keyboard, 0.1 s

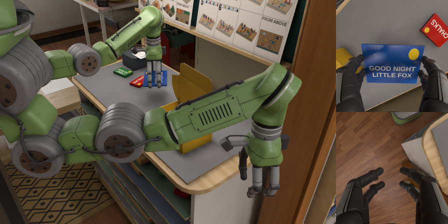R 190 532 484, 0 100 0, -8 0 100, 35, tips 19 -26 147, 18 26 146, -18 25 146, -18 -26 146. L -68 597 1147, 0 100 1, 0 -1 100, 125, tips 18 72 147, 18 -69 147, -18 -69 147, -18 71 146. Base. Camera 718, -1 56 83, 100 2 0

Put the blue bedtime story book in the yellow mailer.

L> a7 f1 s7 q4 x15
